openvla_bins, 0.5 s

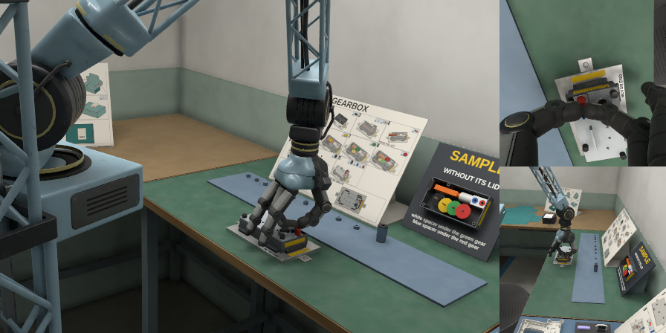R 107 137 1264, -6 95 32, -92 7 -38, 0, tips 0 -12 156, 30 95 176, 0 9 159, -30 101 174. Camera 579, 5 -95 -32

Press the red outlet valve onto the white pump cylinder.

128 129 129 128 128 128 0 128 126 129 128 128 128 128 131 130 128 128 128
